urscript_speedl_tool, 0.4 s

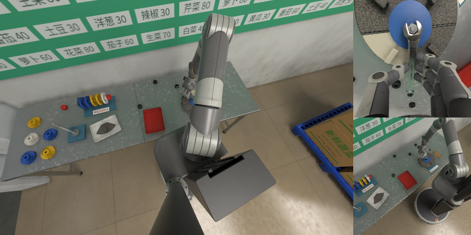R 90 930 634, -12 99 -6, -60 -12 -79, 11, tips 0 -19 175, 30 17 178, 0 16 178, -30 15 178. Base. Camera 1027, 0 92 40, 100 0 0

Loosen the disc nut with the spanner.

speedl(in_tool([-0.043, 0.000, -0.002, 0.01, -0.02, 0.12]), a=5)
rq_move(255)
set_thumb([0.000, 0.000, 0.000])
set_index([0.000, 0.000, 0.000])
set_middle([0.000, 0.000, 0.000])
set_ring([0.000, 0.000, 0.000])
set_base([0.000, 0.000, 0.000])
